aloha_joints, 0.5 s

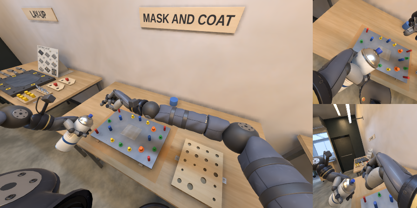R joints 75 -7 -90 79 -122 -1 -111, 403 364 272, -42 83 -37, 66 56 50, 0, tips 21 44 80, 18 47 124, 6 43 75, -10 40 66, -23 39 59. L joints 50 124 -77 125 128 -34 29, 309 421 162, 2 -72 -70, -78 -44 43, 23, tips 15 -23 121, 19 -65 121, 4 -57 123, -12 -64 121, -27 -83 109. Torso joints 734. Base. Head 18 41. Camera 131 27 593, 71 23 -66, 31 -95 0
[0.875, 2.171, -1.349, 2.181, 2.238, -0.587, 0.514, 0.24, 0.015, -0.023, 0.121, 0.019, -0.065, 0.121, 0.004, -0.057, 0.123, -0.012, -0.064, 0.121, -0.027, -0.083, 0.109, 1.316, -0.124, -1.570, 1.376, -2.127, -0.021, -1.944, 0.00, 0.021, 0.044, 0.080, 0.018, 0.047, 0.124, 0.006, 0.043, 0.075, -0.010, 0.040, 0.066, -0.023, 0.039, 0.059, 0.734, 0.000, 0.000, 0.000, 0.311, 0.721]

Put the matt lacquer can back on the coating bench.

[0.797, 2.046, -1.215, 2.130, 2.167, -0.510, 0.680, 0.08, 0.021, -0.073, 0.098, 0.020, -0.043, 0.114, 0.005, -0.043, 0.117, -0.012, -0.057, 0.119, -0.027, -0.079, 0.110, 1.196, 0.045, -1.395, 1.622, -2.221, 0.260, -1.955, 0.00, 0.021, 0.044, 0.080, 0.017, 0.048, 0.125, 0.006, 0.043, 0.075, -0.010, 0.040, 0.066, -0.023, 0.039, 0.059, 0.734, 0.000, 0.000, 0.000, 0.311, 0.721]
